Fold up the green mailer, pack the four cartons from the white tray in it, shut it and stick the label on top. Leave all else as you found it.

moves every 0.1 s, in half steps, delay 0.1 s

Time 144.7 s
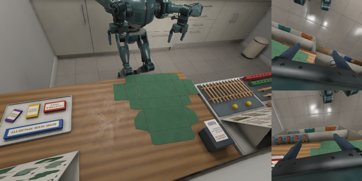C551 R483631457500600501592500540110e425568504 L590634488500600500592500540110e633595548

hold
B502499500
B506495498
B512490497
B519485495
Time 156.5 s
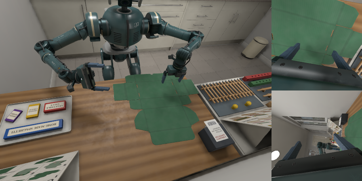C551 R483617360597479490514586451110e379632418 L575658401500600500598500518110e616612464

R572562563384464530500e549496448
R563570556386460529500e551488448
R551576547390456529500e551480451
R536580535397452528500e549478457
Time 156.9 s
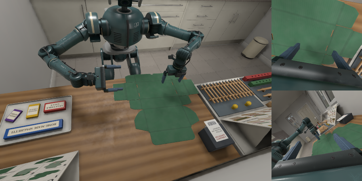C551 R498630373596509525522524405110e389630407 L575658401500600500598500518110e616612464

R522580522404450529500e548472459
R510578510410448527500e549464461
R501572497417448528500e546466467
R489564485423448529500e547462469
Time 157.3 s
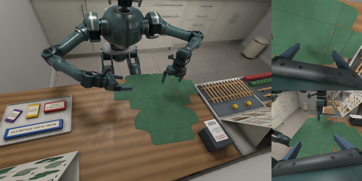C551 R502647377577550539558469425110e399624399 L575658401500600500598500518110e616612464

R482552476431448532500
R475542468440450531500
R472532463447454532500
R470522459453458531500e533464486
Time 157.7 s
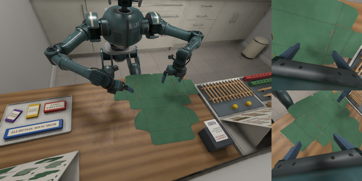C551 R497658372548582531587459473110e408617394 L575658401500600500598500518110e616612464

R469512458459462530500e529458491
R470506459463466528500e525468491
R472500463469470526500e522474495 Le502502499
R475494468476474523500
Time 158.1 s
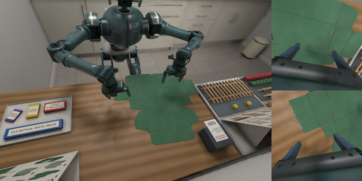C551 R491660363523596514597476509110e414609392 L575658401500600500598500518110e616611464

R477494471481480520500
R485490477484486516500
R489494484489490513500
R492496490493492508500
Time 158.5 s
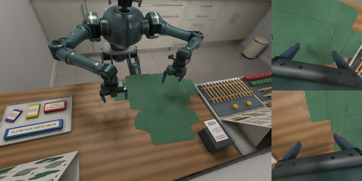C551 R487659357508600503597492525110e417606392 L575658401500600500598500518110e616612464

R497500495
R499500498
hold
hold
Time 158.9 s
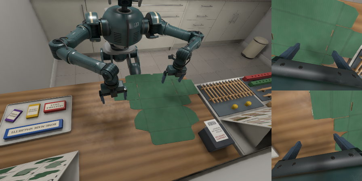C551 R486658356505600501596495527110e417606392 L575658401500600500598500518110e616612464

R505532472500502500475 L503532489500500500490
R510558449 L506564478
R510550460 L505578472
R504516486 L504572475499502498500
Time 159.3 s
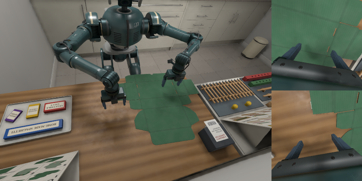C551 R487667349505600502596495527088e422610390 L576669397500600501598500518100e614617462

L504560479
L505544484
L502524492
R500500500
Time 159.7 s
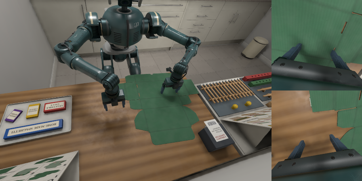C551 R487667349505600501596495527085e422610390 L577679394500600500599500517100e613621460

hold
hold
L500502500
hold
L500506500
hold
hold
L500506500
L500508500
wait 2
L488506491500498500500
L467506477500496500500
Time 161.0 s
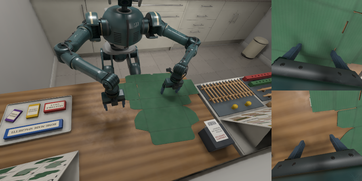C551 R487667349505600501596495527085e422610390 L576679394500600500598500517100e612621459

L447506466500494500500
L443506463499494498500
L443506463499494498500
L444506465500494500500
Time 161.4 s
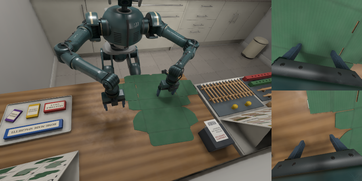C551 R487667349505600501596495527085e422610390 L566679387500600500598500521100e605622450

L443506463500494500500
L443506463500494500500
L449506466
L459506472500496500500
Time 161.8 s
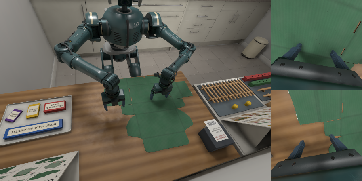C551 R487667349505600501596495527085e422610390 L554679380500600500597500525100e596623440

L471506482
hold
hold
hold
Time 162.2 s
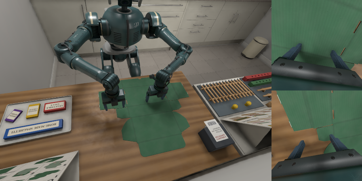C551 R487667349505600501596495527085e422610390 L549679377500600500596500527100e593623438

L492506493500498500500
L476506481500496500500
L468506475500496500500
L471508477500496500500
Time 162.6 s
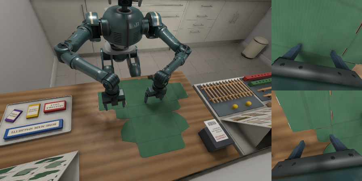C551 R487667349505600501596495527085e422610390 L545679374500600500596500529100e589623435

L482508485
L492508493
hold
hold
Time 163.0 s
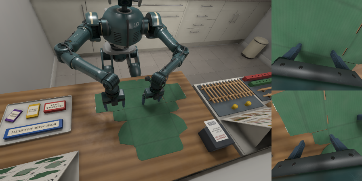C551 R487667349505600501596495527085e422610390 L542679372500600500595500530100e586624433

R525506488 L500492500
R546512479501502502500 L506478499500500500485
R538510486 L538470495
L571472495498502501500
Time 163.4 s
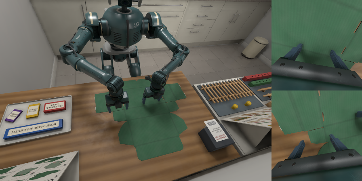C551 R494668346504600502597495526085e430611389 L545676371500600500595500530086e588622434

L586476493497502504500
L587478492498504505500
L587480492e532482524
L583480493499504503500
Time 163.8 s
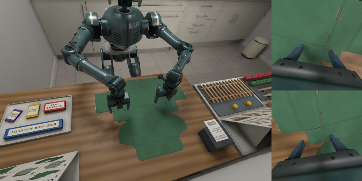C551 R494668346504600502597495526085e430611389 L564671370497600499596503528085e596619439

L576482492
L562486495499502503500
L535492497
hold
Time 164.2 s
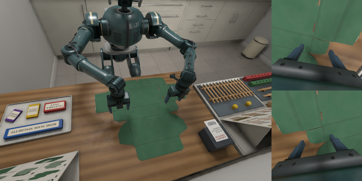C551 R494668346504600502597495526085e430611389 L576668368495600499596505526085e599618442

L500500500
hold
R499502498 L500502500
R500514496 L503514498
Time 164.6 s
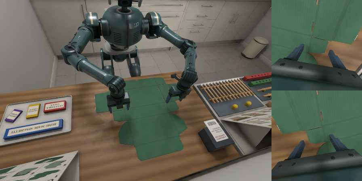C551 R494668346504600502597495526085e430611389 L577668368495600498596505526085e599618442

R498528492 L506530494
R497536490 L508538493
R497536490499500498500 L508536493
R499536494 L507534496
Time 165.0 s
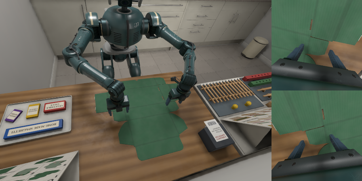C551 R493675344505600502596495526085e431614389 L578675367495600499596505526085e598621441

R499534494 L504536495
R501532497 L503532496
R500526500 L500526500
R500518500 L500522500
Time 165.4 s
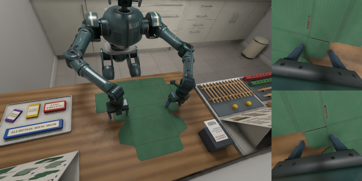C551 R493680344505600501596495526085e431617389 L579679367496600498596504526085e597623441

L500522500
hold
hold
R500508504 L498510501
